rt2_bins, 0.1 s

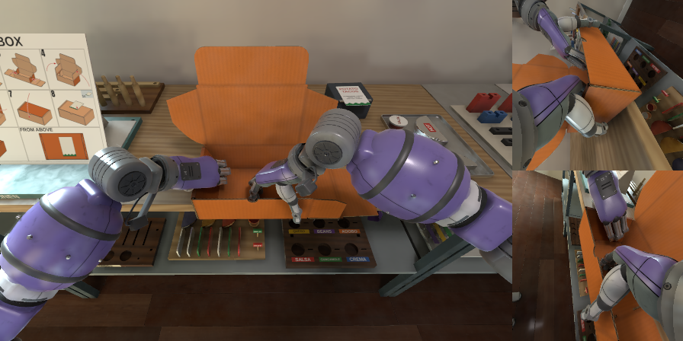R 447 -41 869, -17 -10 -98, 57 80 -18, 96, tips 15 -7 123, 21 106 124, 4 106 125, -13 107 121. L 524 120 870, 59 9 -80, -17 98 -2, 41, tips 15 -22 123, 21 -78 125, 4 -77 125, -12 -75 122. Base. Head 0 48. Camera 166 0 1301, 67 0 -74, 0 -100 0

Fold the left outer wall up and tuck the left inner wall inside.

0 128 128 128 128 128 128 0 128 128 128 128 128 128 128 128 128 128 128 128 128 127 129 129 128 127 196 128 128 128 128 130 128 128 129 128 128 128 128 128 128 128 128 128
